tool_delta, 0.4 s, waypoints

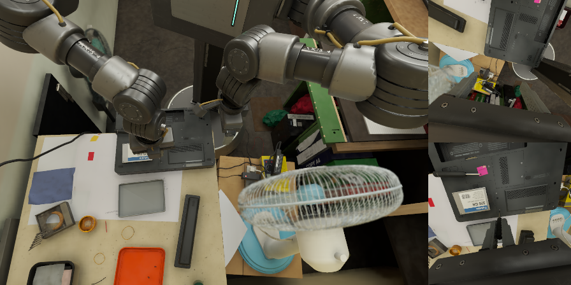R -105 671 230, 0 100 0, 98 0 20, 10. L 90 602 298, -1 100 0, -11 0 99, 92. Base. Camera 1529, 9 92 37, 99 -10 0

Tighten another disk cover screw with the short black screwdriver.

R500500496500500475490 L500500500 B500500500
